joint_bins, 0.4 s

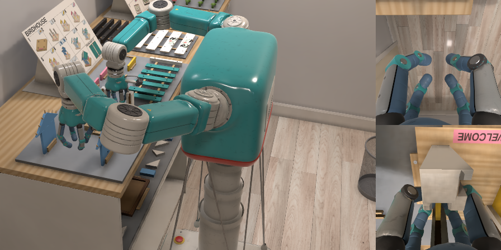R joints 87 36 -81 97 90 -81 32, 438 -79 61, -2 1 -100, 70 72 -1, 8, tips 0 -11 123, 11 0 123, 0 11 123, -11 0 122. L joints 100 93 -86 119 -70 87 -90, 380 366 214, 0 0 -100, -71 -70 0, 32, tips 0 23 123, 22 0 123, 0 -22 123, -23 0 123. Torso joints 391. Base. Camera -193 1414 1083, 19 -80 -57, -97 -26 4

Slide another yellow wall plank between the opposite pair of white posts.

128 128 128 128 128 128 128 28 128 115 135 146 128 137 128 146 138 112 128 136 128 128 128 128 128 128 128 65 128 128 128 128 128 128 128 128 128 128 128 128 128 128 128 128
